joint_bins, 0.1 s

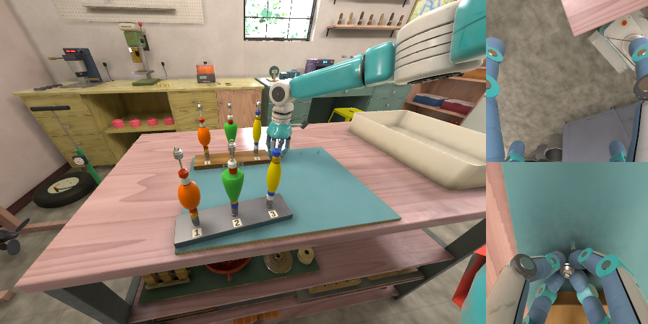R joints 52 51 -65 60 78 -70 -94, 524 -421 26, 0 -1 -100, -38 93 -1, 10, tips 0 -11 124, 12 0 124, 0 12 125, -12 0 125. L joints 89 60 -59 91 -79 107 -37, 476 258 403, 0 0 -100, 0 -100 0, 126, tips 0 73 123, 73 0 123, 0 -73 123, -73 0 123. Torso joints 589. Base. Head -32 34. Camera 151 -46 341, 70 -43 -57, -52 -85 0

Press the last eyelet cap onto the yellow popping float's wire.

129 131 129 133 128 125 131 0 128 128 128 128 128 128 128 128 128 128 128 128 128 128 128 128 128 128 128 255 128 128 128 128 128 128 128 128 128 128 128 128 128 128 128 128 128 128
